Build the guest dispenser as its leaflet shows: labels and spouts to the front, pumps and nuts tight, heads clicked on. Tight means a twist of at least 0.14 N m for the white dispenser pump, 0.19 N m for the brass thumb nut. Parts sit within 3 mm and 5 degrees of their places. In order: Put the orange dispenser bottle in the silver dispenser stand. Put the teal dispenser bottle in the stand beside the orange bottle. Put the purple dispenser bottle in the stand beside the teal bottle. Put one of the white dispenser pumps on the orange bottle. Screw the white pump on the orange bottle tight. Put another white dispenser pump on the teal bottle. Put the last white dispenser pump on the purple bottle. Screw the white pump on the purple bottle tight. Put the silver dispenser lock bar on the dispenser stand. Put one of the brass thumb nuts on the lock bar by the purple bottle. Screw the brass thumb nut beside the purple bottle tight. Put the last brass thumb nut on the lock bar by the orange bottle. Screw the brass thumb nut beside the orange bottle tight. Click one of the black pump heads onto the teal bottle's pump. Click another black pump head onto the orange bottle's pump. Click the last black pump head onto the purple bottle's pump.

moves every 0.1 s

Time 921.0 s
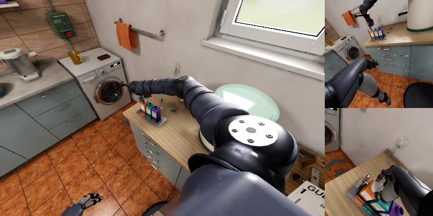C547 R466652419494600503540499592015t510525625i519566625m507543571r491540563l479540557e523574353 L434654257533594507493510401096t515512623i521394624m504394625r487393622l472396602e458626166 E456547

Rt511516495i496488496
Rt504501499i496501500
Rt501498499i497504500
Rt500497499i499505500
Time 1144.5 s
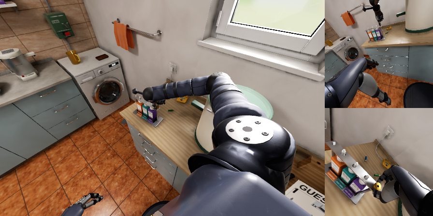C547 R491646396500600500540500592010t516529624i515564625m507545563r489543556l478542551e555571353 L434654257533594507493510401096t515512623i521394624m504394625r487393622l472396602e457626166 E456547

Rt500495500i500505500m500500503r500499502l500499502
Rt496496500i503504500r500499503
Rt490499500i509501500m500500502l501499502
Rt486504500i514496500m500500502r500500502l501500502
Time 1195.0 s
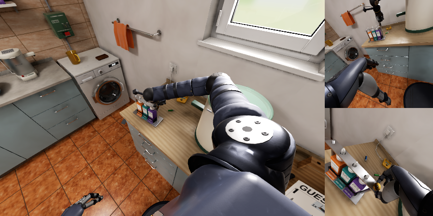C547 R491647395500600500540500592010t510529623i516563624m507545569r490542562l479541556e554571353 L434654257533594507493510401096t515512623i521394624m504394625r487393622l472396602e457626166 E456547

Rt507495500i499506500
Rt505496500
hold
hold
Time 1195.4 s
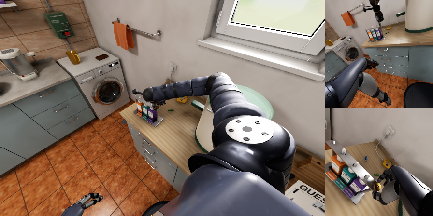C547 R491647395500600500540500592017t515525623i515569624m507545569r490542562l479541556e555571353 L434654257533594507493510401096t515512623i521394624m504394625r487393622l472396602e457626166 E456547

hold
hold
Rt500500501i500500501m500500502r500500502l500499501
Rl500498503
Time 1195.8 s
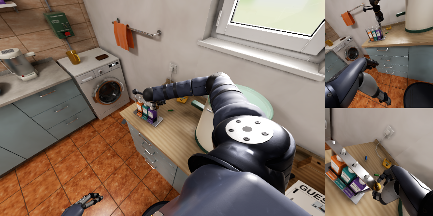C547 R491647396500600500540500592017t515525624i515569625m507545570r490542563l478540557e554571353 L434654257533594507493510401096t515512623i521394624m504394625r487393622l472396602e457626166 E456547

Rm500500502r500500502
R500493500m500500502
R501482500r500499501
R504472502l501500501
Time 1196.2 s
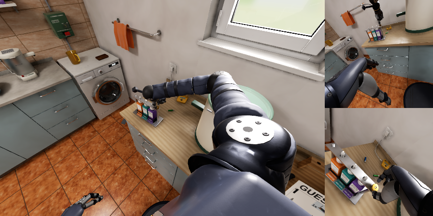C547 R491644395500600500540500592017t515525624i515569625m507545572r490542564l478539559e556570353 L434654257533594507493510401096t515512623i521394624m504394625r487393622l472396602e457626166 E456547

R509466505m500499501r500499501e512482501
R515459508r500499501
R521450511500500499500m500499501
R525445513m499500501r500499501
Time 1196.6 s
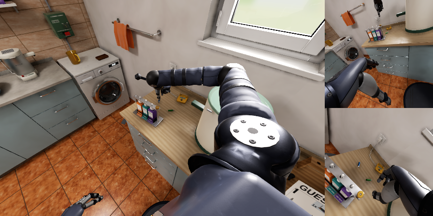C547 R497626399501600500540500592016t515525624i515569625m507544573r490541565l479539560e563561353 L434655257533594507493510401096t515512623i521394624m504394625r487393622l472396602e457626166 E456547

R528443514
R529442514m500500501
R529442513
R528446512
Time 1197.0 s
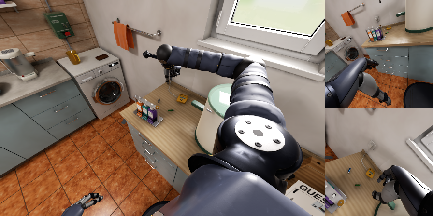C547 R511597406501600500540500592016t515525624i515569625m506544574r490540566l479539560e574554349 L434654257533594507493510401096t515512623i521394624m504394625r487393622l472396602e457626166 E456547

R526450511
R521458509
R516468507500500500500
R510481504
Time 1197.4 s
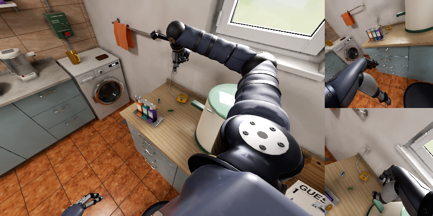C547 R520581409500600500540500592016t515525624i515569625m506544574r490540566l479539560e578550347 L434654257533594507493510401096t515512623i521394624m504394625r487393622l472396602e457626166 E456547

R504492501
hold
hold
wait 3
R499500500
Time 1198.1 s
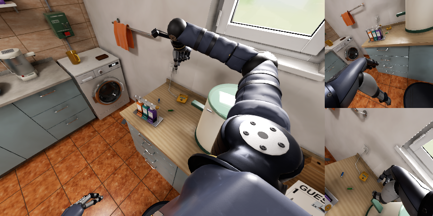C547 R520580409501600500540500592016t515525624i515569625m506544574r490540566l479539560e579549346 L434654257533594507493510401096t515512623i521394624m504394625r487393622l472396602e457626166 E456547

hold
hold
hold
R500500500 B505500504
B518500514
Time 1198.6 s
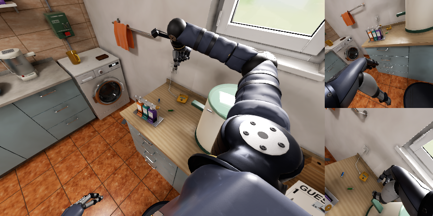C547 R520580409501600500540500592016t515525624i515569625m506544574r490540566l479539560e578550347 L434654257533594507493510401096t515512623i521394624m504394625r487393622l472396602e457626167 E456547

B533501525
R492503505 B545501534
B550502538
B549502537
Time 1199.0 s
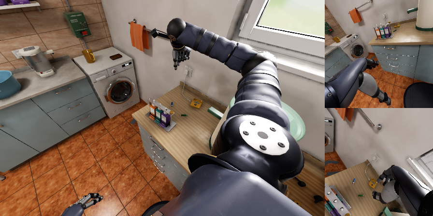C547 R520580409500600500540500592016t515525624i515569625m506544574r490540566l479539560e578550346 L434654257533594507493510401096t515512623i521394624m504394625r487393622l472396602e457626166 E456547

L500500498 B540501529
B525500517
R509495493 B509500506
B501500495
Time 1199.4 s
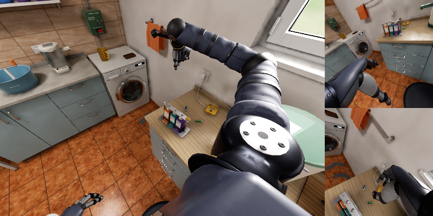C548 R520580409501600499540500592016t515525624i515569625m506544574r490540566l479539560e580549346 L435655257534594507493510401096t515512623i521394624m504394625r487393622l472396602e459626165 E456547

B499500484
B499500474
L498501504 B500500466
R498502502 B500500458
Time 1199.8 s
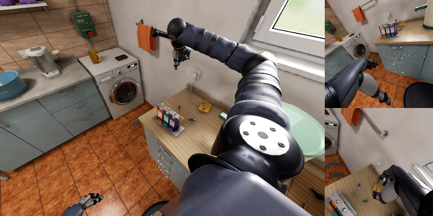C547 R520580409501600500540500592016t515525624i515569625m506544574r490540566l479539560e579549347 L434655257533594507493510401096t515512623i521394624m504394625r487393622l472396602e457626166 E456547

B500500449
R504499498 B500500442
B500500436
R502500500 B500500430
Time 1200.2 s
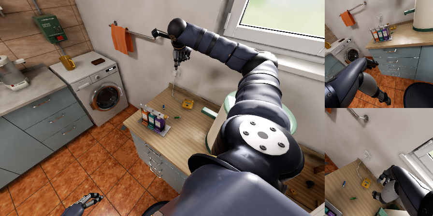C547 R521580409501600500540500592016t515525624i515569625m506544574r490540566l479539560e582549345 L434655258533594507493510401096t515512623i521394624m504394625r487393622l472396602e456626168 E456547

B500500426
B500500423
L500500500 B500500421
B500500420
